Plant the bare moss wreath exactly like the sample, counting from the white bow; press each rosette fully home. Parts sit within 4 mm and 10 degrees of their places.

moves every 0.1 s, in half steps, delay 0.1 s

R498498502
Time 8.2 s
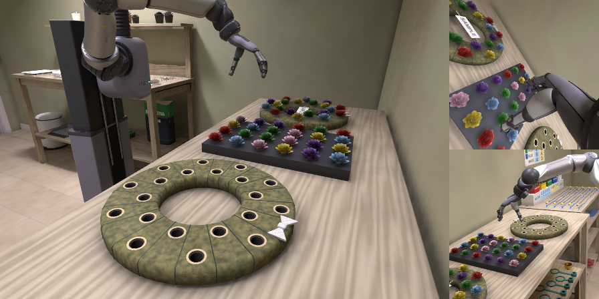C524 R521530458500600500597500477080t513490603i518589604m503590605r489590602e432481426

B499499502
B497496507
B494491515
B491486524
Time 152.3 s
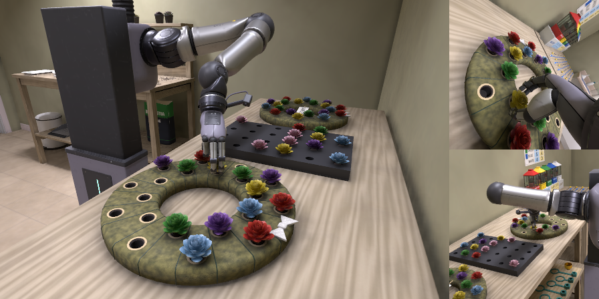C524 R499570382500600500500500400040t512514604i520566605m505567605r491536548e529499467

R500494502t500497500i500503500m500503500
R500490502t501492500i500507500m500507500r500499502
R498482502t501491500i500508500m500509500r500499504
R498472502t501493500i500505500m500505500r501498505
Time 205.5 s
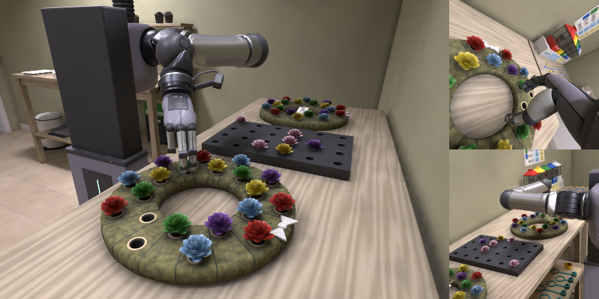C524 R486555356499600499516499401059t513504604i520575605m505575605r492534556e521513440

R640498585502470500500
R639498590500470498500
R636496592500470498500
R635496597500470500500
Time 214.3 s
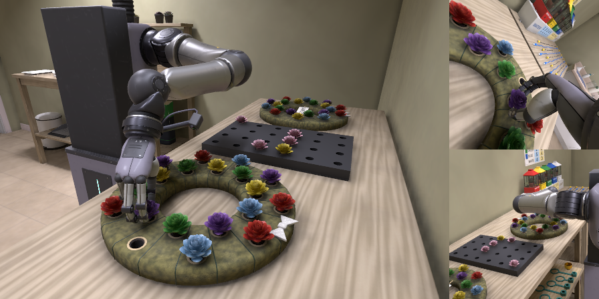C524 R470570339499600500490500401040t513513604i521566605m505565605r492536548e509523426

Rt501505500i499497500m500498500
R498498502t500501500i500499500m501500500
R498496502t500499500i500501500m500502500
Rt500498500i500503500m500503500
R499494504t500497500i500504500m500504500
R499490504t500493500i500508500m500508500r500499502
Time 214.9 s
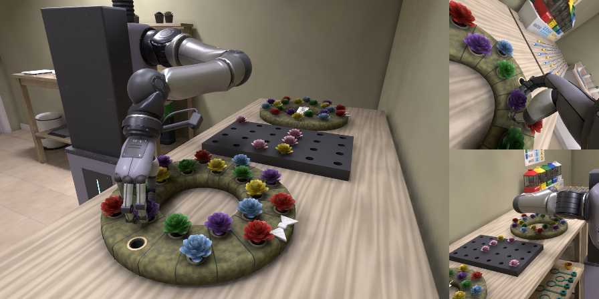C524 R470570339499600500490500401045t513510604i521568606m505568605r492536548e509523426

R501480504r500499504
R501470504i499504500r500499505
R506454507500498500500r500499505
R511440514500494500500
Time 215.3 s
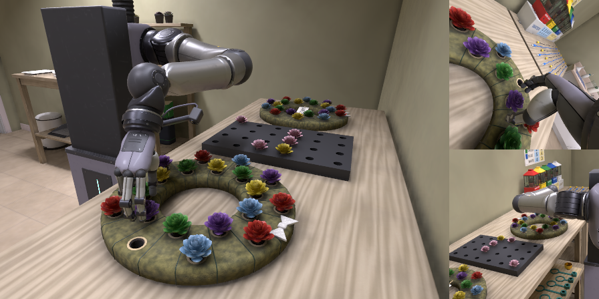C524 R470566340499600500490500401058t512504604i520575606m505575605r492534553e509522426

R534434531500488498500
R557438551500480498500r500500501
R583454576500472500500
R601470592500466500500
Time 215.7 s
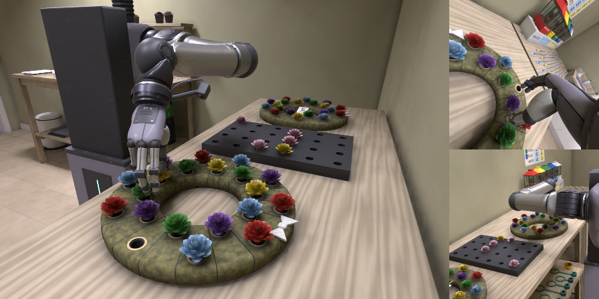C524 R477556345500600500498500400059t512503604i520575606m505575605r492534555e513518430

R612486604500462500500
R615494609500462500500e554436613
R615498611500460500500
R615498611500460500500
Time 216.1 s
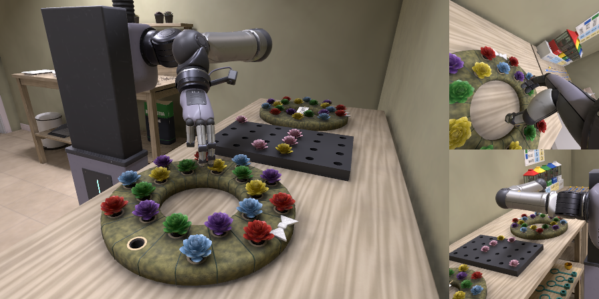C524 R494554360500600499517499401059t512503604i520575606m505575605r492534555e524510447

R613498612500460500500
R614500614502460500500
R612510614502460500500
R608522613502462500500
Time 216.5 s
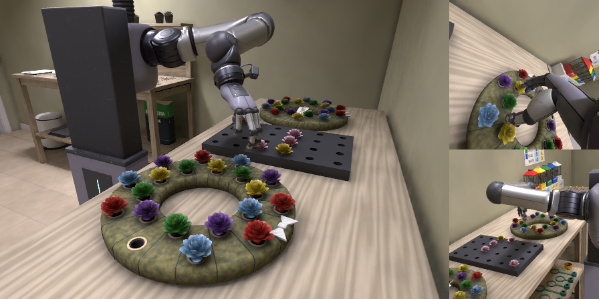C524 R516554381500600499542499409059t512503604i520575606m505575605r492534555e529498468

R600538607500464500500
R592544600500466500500
R579542587500470500500
R564532574502476500500
